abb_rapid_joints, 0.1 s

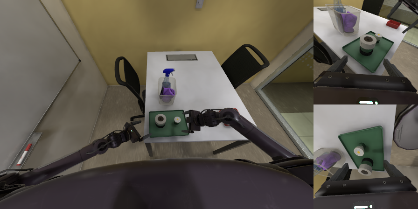R joints -10 56 -15 118 -53 -27 18, 400 -210 151, 34 35 -87, -94 20 -29, 106. L joints 10 53 -63 103 -3 2 -144, 399 56 105, 47 -74 -49, -83 -56 5, 110. Torso joints 835. Base. Head -5 56. Camera 124 -6 785, 56 -5 -83, -8 -100 0
T_ROB_R: MoveAbsJ [-9.5,56.2,-14.6,118.0,-53.3,-27.2,17.7], vmax, fine, tool0;
T_ROB_R: g_MoveTo 106.0;
T_ROB_L: MoveAbsJ [9.6,52.9,-63.4,103.2,-3.4,1.6,-144.0], vmax, fine, tool0;
T_ROB_L: g_MoveTo 110.0;
Set_torso [835.4];
Set_base [0.0,0.0,0.0];
Set_head [-4.6,55.6];

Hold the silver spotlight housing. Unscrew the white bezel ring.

T_ROB_R: MoveAbsJ [4.2,44.9,-20.4,113.8,-70.7,-38.6,49.3], vmax, fine, tool0;
T_ROB_R: g_MoveTo 102.0;
T_ROB_L: MoveAbsJ [7.2,48.1,-64.5,101.1,2.6,-0.1,-148.0], vmax, fine, tool0;
T_ROB_L: g_MoveTo 107.0;
Set_base [0.0,0.2,0.0];
Set_head [-4.7,55.7];
